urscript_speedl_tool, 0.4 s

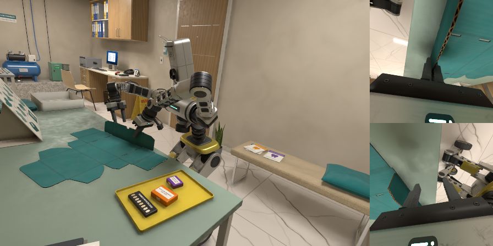R -357 421 1186, 25 95 -16, 53 0 85, 56. L -216 422 997, -45 88 17, -53 -11 -84, 3. Base. Camera 476, 3 31 95, 100 -10 0

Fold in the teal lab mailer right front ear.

speedl(in_tool([-0.063, 0.032, 0.019, 0.13, 0.01, 0.39]), a=5) # right
rq_move(124) # right
speedl(in_tool([0.026, 0.031, -0.010, 0.31, -0.02, 0.31]), a=5) # left
rq_move(255) # left
set_base([0.000, 0.000, 0.000])
